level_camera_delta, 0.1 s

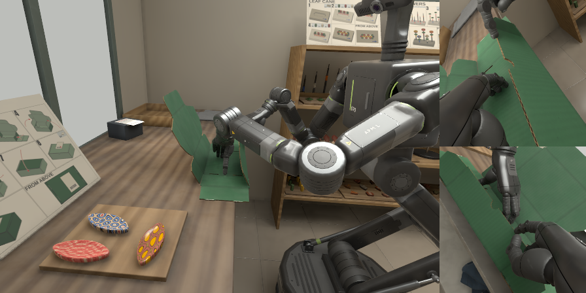R 147 325 965, -16 98 -8, -88 -18 -43, 0, tips 33 78 95, 26 115 119, 6 40 64, -10 38 59, -22 37 55. L 33 379 812, -8 100 -1, -1 -2 -100, 96, tips 15 18 119, 21 -118 116, 4 -117 116, -12 -119 114, -28 -115 94. Base. Camera 1167, 1 35 94, 100 -4 0

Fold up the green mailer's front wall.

R501471526503513495500t500500500i498501500m500500500r500500500l500500500 L502517497495500499500t500494502i500506502m500500501r500499500l500500499 B500500500
